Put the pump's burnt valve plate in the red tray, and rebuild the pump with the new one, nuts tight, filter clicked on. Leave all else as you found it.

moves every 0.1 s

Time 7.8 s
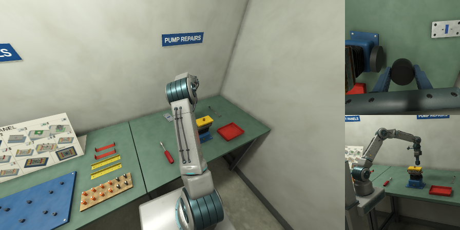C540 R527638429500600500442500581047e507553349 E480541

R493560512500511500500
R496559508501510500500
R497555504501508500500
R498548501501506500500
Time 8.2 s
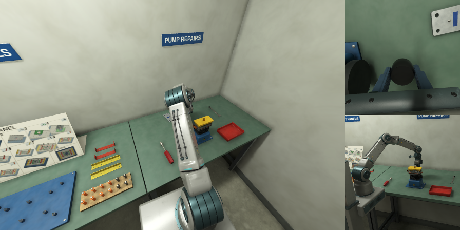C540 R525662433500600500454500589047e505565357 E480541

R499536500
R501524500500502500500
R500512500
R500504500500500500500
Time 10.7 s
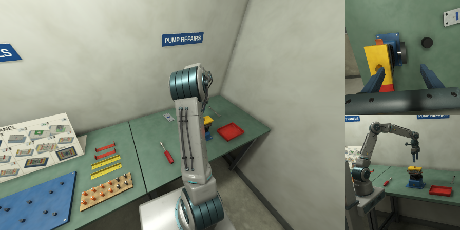C540 R543620407500600501457499590076e511536331 E480541

R528509458
R521523469
R511532482
R504531493e498506510
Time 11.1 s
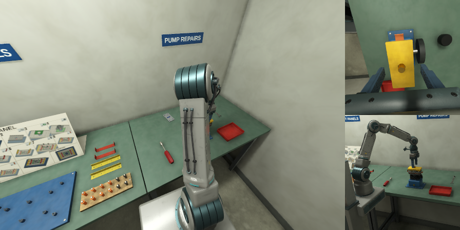C540 R551629396500600500457500590076e514532326 E480541

R501521498e496507510
R500510500
R500503500500499500500
hold
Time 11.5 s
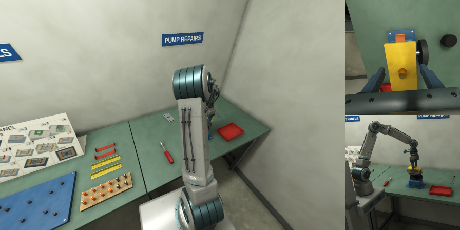C540 R551633396500600500456500590076e513534328 E480541

R500499500500500500500
R500499500500501500478
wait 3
R500500500500500500495
hold
hold
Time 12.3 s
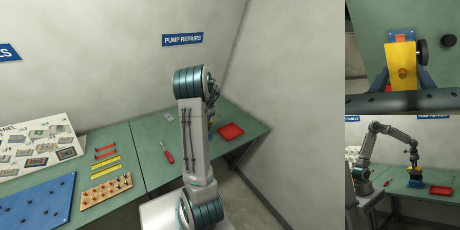C540 R551633396500600500457500590057e513534328 E480541

R500488500
R500475501
R496467501
R490469503
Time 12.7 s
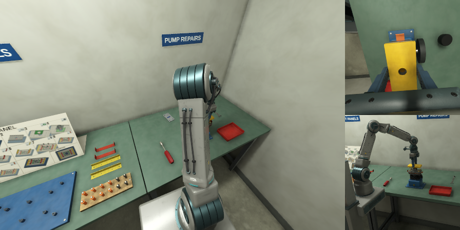C540 R550625396500600500457500590057e513532325 E480541

R474480507
R459492510
R447505513
R444512514
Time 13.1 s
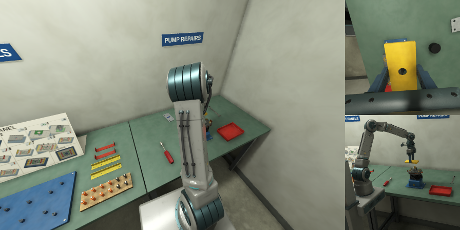C540 R536620400500600500457500590057e509531322 E480541

R446522513
R450530512
R458539510
R465545509
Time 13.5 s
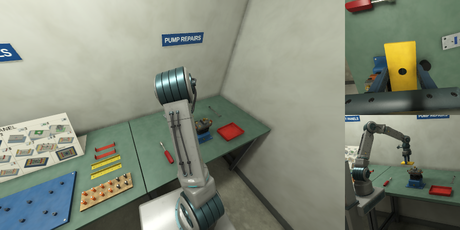C540 R515632404500600500457500590057e500536327 E480541

R472551507
R478555505
R485558503
R490557502
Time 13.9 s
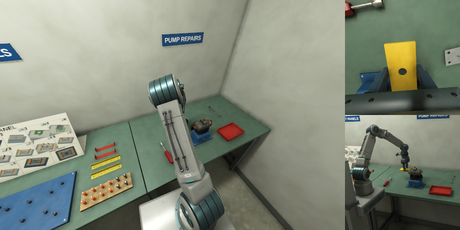C540 R506654406500600499457501590057e494545336 E480541

R494553501
R497546501
R499534500
R500523500
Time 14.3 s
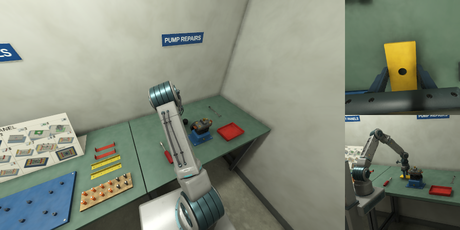C540 R504673407500600500457500590057e492554344 E480541

R500511499
Re496503501
R500500500500499500500
R499500500
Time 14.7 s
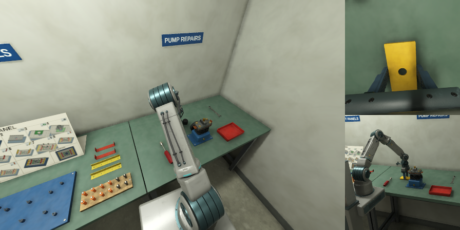C540 R504675407500600500456500590057e491556346 E480541

hold
R500501500
hold
R500502500
R500503500
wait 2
R500500500
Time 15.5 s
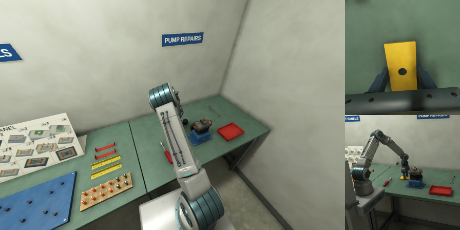C540 R504675407500600500456500590057e491556346 E480541

hold
hold
hold
R500500500500500500519
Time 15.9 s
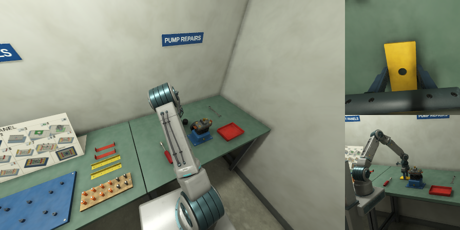C540 R504675407500600500456500590058e491556346 E480541

hold
hold
hold
R500496500500501500500
R501486500500503500500
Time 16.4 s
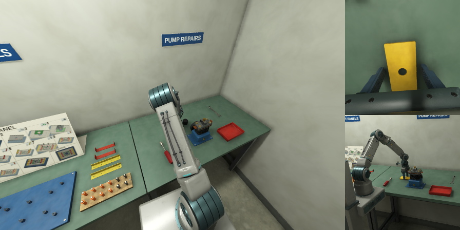C540 R504675407500600500456500590076e491556345 E480541

R502473500500509500500
R504457500501522500500
R506447500501534500460
R512443499500544500460
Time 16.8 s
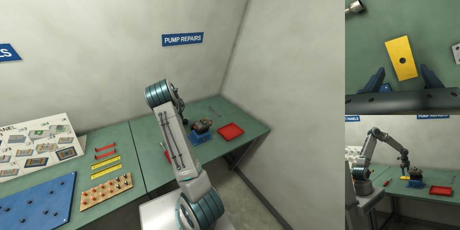C540 R505660407500600501482499598062e490549338 E480541

R518446499500548500460
R525450499500550499500
R532455499500551499500
R540460498500550500500
